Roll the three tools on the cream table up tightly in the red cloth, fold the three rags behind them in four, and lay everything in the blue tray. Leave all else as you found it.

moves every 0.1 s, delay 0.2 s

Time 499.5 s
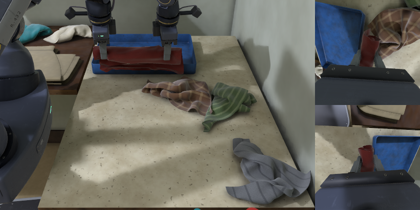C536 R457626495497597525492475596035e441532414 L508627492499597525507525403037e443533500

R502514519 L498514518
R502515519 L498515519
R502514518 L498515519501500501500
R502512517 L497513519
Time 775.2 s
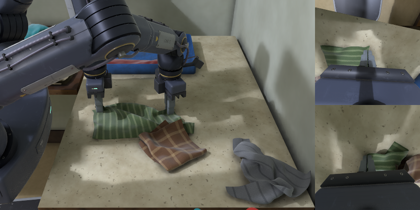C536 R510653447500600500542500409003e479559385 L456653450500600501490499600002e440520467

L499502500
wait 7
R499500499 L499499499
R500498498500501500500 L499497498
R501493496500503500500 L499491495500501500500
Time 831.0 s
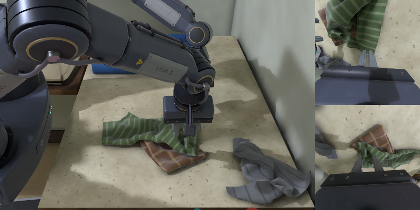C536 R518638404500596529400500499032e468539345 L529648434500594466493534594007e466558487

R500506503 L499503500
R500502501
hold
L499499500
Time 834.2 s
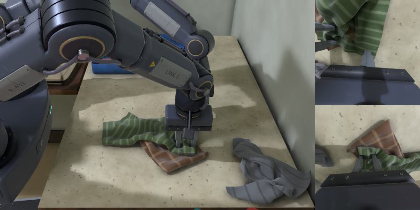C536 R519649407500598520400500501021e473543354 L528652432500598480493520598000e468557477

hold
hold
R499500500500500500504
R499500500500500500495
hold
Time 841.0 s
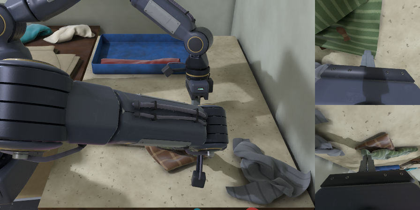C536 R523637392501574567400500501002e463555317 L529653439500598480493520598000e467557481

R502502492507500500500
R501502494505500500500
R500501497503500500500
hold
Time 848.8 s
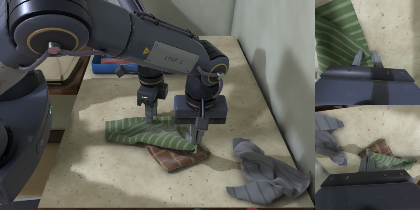C536 R524633393500599515400500501002e466537347 L496653439500600503528498596023e458538476

hold
hold
L499500500500500500493
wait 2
L499501501500500500493
hold
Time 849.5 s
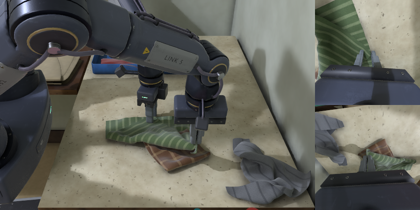C536 R524633393500599515400500501002e466536346 L496653439500600502528498596016e457538476

L499500501500500500496
hold
L499501500500500500497
hold
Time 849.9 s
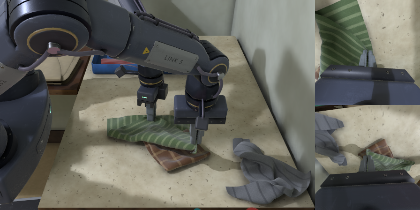C536 R524633393500599515400500501002e466537346 L496653439500600502528498596004e458538477

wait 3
L499500501500500500504
hold
L499501500
L499501500
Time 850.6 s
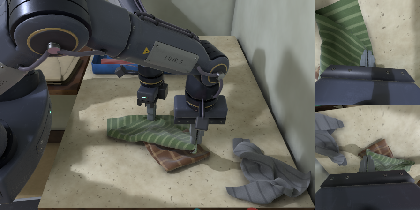C536 R524633393500599515400500501002e466537346 L496653439500600502528498596002e458538477

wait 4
L499499500
L498497499500499500500
L497493497500498500500
R500499501 L496488496500497500500
R500498501 L496484495499497499500
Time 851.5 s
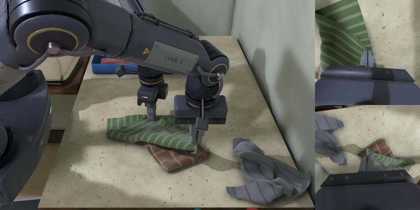C536 R524633393500599515400500501002e466537346 L496652438500600502527498596002e457537476

L496483494499497499500
R500498502 L495483493499496500500
R500499502500499500500 L493483492499495500500
R500499502 L491484490499494500500
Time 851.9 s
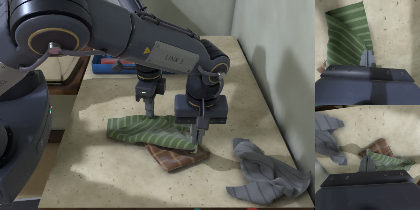C536 R524633393500599515400500501002e467537347 L495646436501600501523499597002e454533476

R500498502 L490485487500494500500
R500497502499499499500 L489485485500493500500
R501497502 L488486484500492500500
R501498502499499500500 L488487484500491500500
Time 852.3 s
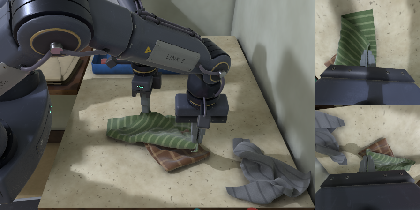C536 R524633394500599515400500500002e467537347 L491640432500600501515499599002e450529474

R501498502 L488486484500492500500
R500498502499499500500 L488486484500492500500
R500497502 L487486484500491500500
R500498502499499499500 L487488484500491500500
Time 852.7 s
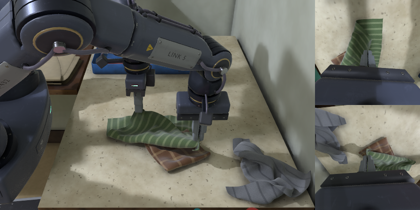C536 R525632395500599513400500499002e467537349 L487634425500600500503499600002e446525470

R501498502499499499500 L487488483500491500500
R501498502498499500500 L487491483500492500500
R501498502498499500500 L487493483501492500500
R501498502 L487496483502491500500
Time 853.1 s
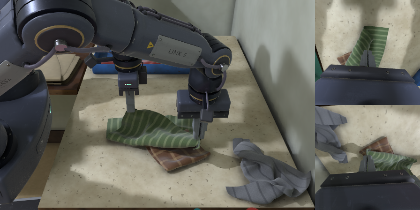C536 R526632395500599512400501497002e468537350 L482629418501600501490499600002e443522466

R501498502499498500500 L486497482502491500500
R501498502499498500500 L486497482501491500500
R501498503498498499500 L486497482501491499500
R500498502498498499500 L486498482501491499500
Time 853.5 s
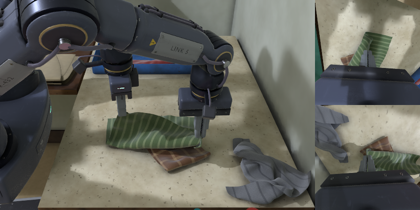C536 R526631396500600510400500495002e468538351 L476628411500600503478497598002e441521459

R500499502498498500500 L486500482501492500500
R501500501498498500500 L488503482501493500500e501504486
R502501501498498500500 L489505483501493500500
R502500500 L489506485500493500500
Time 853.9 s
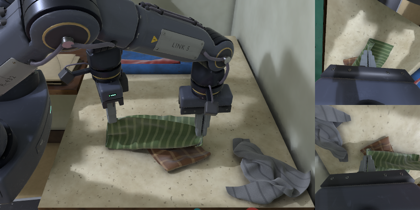C536 R527631397500600507400500492002e469538353 L471628403500600505466496594002e440521453

R502500500499499499500 L489506486500494500500
R501500500499499499500 L492505491500496500500
R501500501499499499500 L494503494
hold
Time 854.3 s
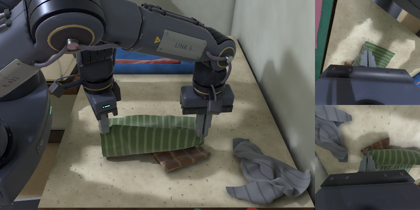C536 R528631397499600506400500490003e469539354 L468630397501600506458495591002e439522447

R501499501500500498504
hold
hold
hold
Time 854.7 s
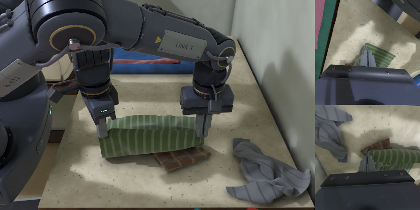C536 R527632397499600505401500489003e469539354 L467631396501600506457495590002e439522446

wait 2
R501499501499500499500 L497500501499500501500
R501499503497500499500 L497500502497500501500
R501499505495500499500 L497500505495500501500
R501499507493501498500 L497500507493500501500
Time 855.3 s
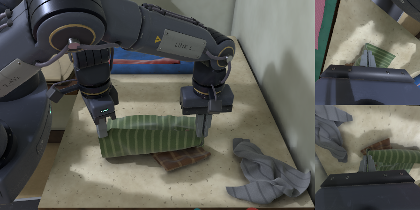C536 R527632397499600503401499489003e470539355 L467631396501600504457497590002e440522447

R501498508491501498500 L497500508491500501500
R501498510490500498500 L497500508490500501500
R500499510490500499500 L497500508489500501500
R500499510489501499500 L497500509489500501500
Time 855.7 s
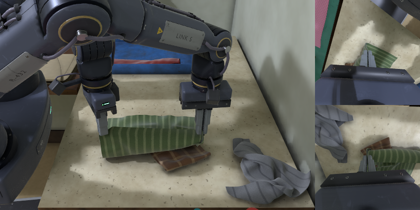C536 R527632400499600492401499489003e471539363 L467631399500600493457507590002e440520455

R500499510489501499500 L497500509489500501500
R500499511490500498500 L497501509489500501500
R501500511491500498500 L497501510490500501500
R501501511491500499500 L497502512490500501500
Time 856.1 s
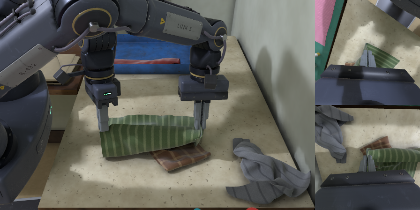C536 R527632404499597477401497490003e472541373 L467632402500597478456520588002e440520465

R501501511491500499500 L497502512490501500500
R500501512491500499500 L497502512491501500500
R500501513491500499500 L497502513491501500500
R500502513491500499500 L497502513491500501500
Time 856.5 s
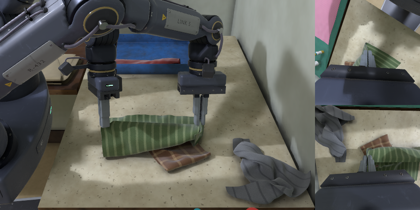C536 R527632409499594465401496491003e473546383 L467632407500594465457532584002e441522476

R501502512491500498500 L497503513491500501500
R501502512491500498500 L497503513492500500500
R500503512492500499500 L497503512493501500500
R500504512494500499500 L497504512493501500500
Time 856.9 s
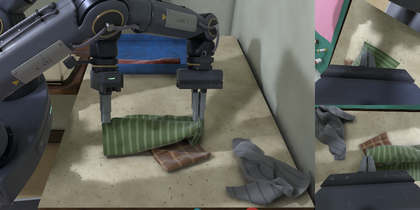C536 R527633414499589454400495492003e473552393 L467634412500589454456541580002e442525488

R501504512494500499500 L497505512494501501500
R501504512494500499500 L497505513494500501500
R500505512495499499500 L497505512495500501500
R500505511495499499500 L497505512495501500500
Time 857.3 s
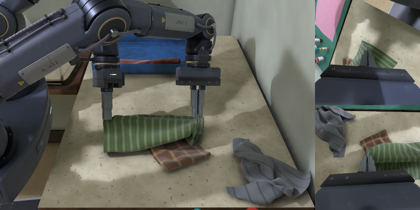C536 R527635419499584446401493492003e473560401 L467635417500584446456548576002e443531498

R501504510495500499500 L497505510495501500500
R501504509496500499500 L497504509495501500500
R500502506 L497503507
R500501503498499498500 L497502504498501500500
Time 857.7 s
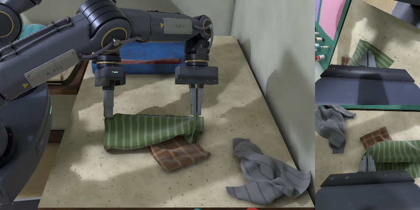C536 R527638424499580441401493493003e472568408 L467637421500580441456553572002e442536507

hold
R501500500500500499500
hold
R500499498
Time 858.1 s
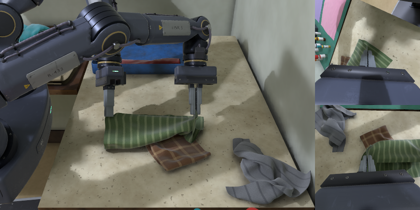C536 R527638425500579439401494492003e471570410 L467638423500579439457555572002e442538509

hold
hold
R501500500 L497500501
R501501502502500499500 L497501503
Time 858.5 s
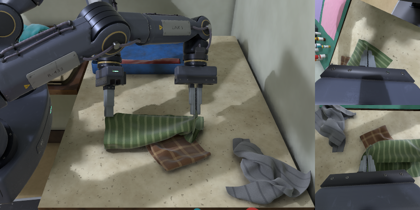C536 R527638425499580439400493493003e471569409 L467638423500579439457555572002e442538509

R500502504503499499500 L497503505
R500503506505499499500 L496505507
R499505508506500499500 L496507510
R499506509507500499500 L496508512
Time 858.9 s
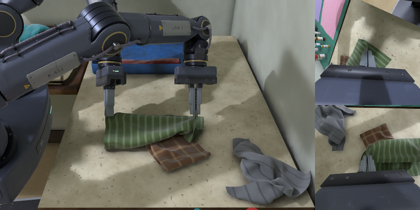C536 R527639427500582442401494492003e471569409 L467639425500579439457555572002e441539511

R500506510508499499500 L496508512501501501500
R500507510508499499500 L496508512
R499508509508500500500 L496509512
R499509509508500500500 L496510512502501500500
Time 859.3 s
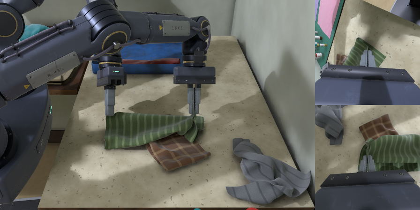C536 R526642431500587451401495491003e472568408 L467642429499580440457554572002e440541514

R500509509508500499500 L496510511503500500500
R500509509507500499500 L496509510
R500508508507500499500 L496509510502501500500
R500508508506500499500 L496509509502501501500
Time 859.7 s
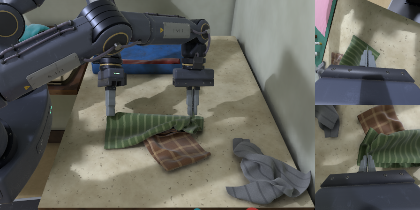C536 R526647435499592460401495490003e473568406 L466647435500581442456552573002e440542515

R501505505505500499500 L496506506
R501503502 L497503504
R501500500 L497501502501501500500
hold
